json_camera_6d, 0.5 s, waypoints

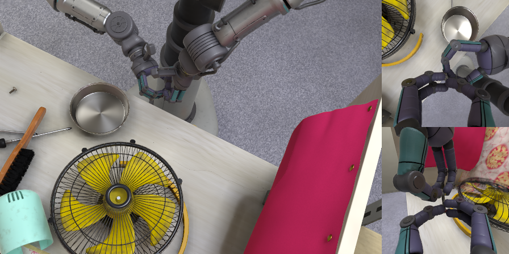R -58 -64 854, 52 85 -12, -74 37 -56, 0, tips 0 -6 84, 8 4 85, -8 5 85. L -49 -73 845, -43 37 82, -18 -93 32, 0, tips 0 6 84, 8 -6 85, -8 -1 83. Camera 913, 15 -44 -89
{"right": {"position": [-0.058, -0.064, 0.854], "rotation": [0.427, -0.380, -0.821, -0.743, 0.371, -0.558], "gripper": 0.000, "thumb": [0.000, -0.006, 0.084], "index": [0.008, 0.004, 0.085], "middle": [-0.008, 0.005, 0.085]}, "left": {"position": [-0.049, -0.073, 0.845], "rotation": [-0.883, 0.011, -0.469, -0.183, -0.929, 0.323], "gripper": 0.000, "thumb": [0.000, 0.006, 0.084], "index": [0.008, -0.006, 0.085], "middle": [-0.008, -0.001, 0.083]}}

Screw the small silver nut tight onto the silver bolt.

{"right": {"position": [-0.058, -0.064, 0.854], "rotation": [0.427, -0.379, -0.821, -0.743, 0.371, -0.558], "gripper": 0.000, "thumb": [0.000, 0.006, 0.075], "index": [0.008, -0.004, 0.081], "middle": [-0.008, -0.008, 0.073]}, "left": {"position": [-0.051, -0.069, 0.843], "rotation": [-0.575, -0.816, 0.059, 0.693, -0.447, 0.565], "gripper": 0.000, "thumb": [0.000, 0.001, 0.081], "index": [0.008, 0.002, 0.081], "middle": [-0.008, 0.001, 0.082]}}
